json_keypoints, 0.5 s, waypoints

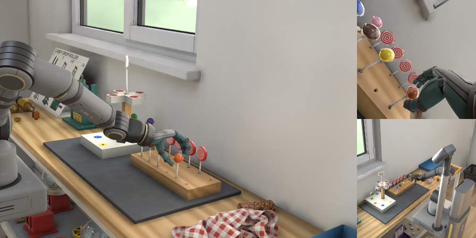R 524 -191 109, 48 -22 -85, 87 2 49, 41, tips 12 12 105, 18 65 106, 3 66 106. Base. Camera -175 -1154 546, 56 78 -26, 82 -57 5
{"arm": {"points": [466.4, -165.6, 210.6, 497.9, -192.0, 93.8, 550.7, -190.9, 123.5], "thumb": [12.2, 12.4, 104.7], "index": [17.7, 65.4, 105.8], "middle": [3.0, 65.6, 105.5]}, "base": [0.0, 0.0, 0.000]}

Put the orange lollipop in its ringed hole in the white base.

{"arm": {"points": [466.6, -165.8, 210.7, 507.2, -192.1, 99.1, 541.7, -191.4, 118.5], "thumb": [12.3, 22.3, 104.8], "index": [17.7, 52.7, 105.9], "middle": [3.0, 54.0, 105.6]}, "base": [0.1, 0.0, 0.000]}
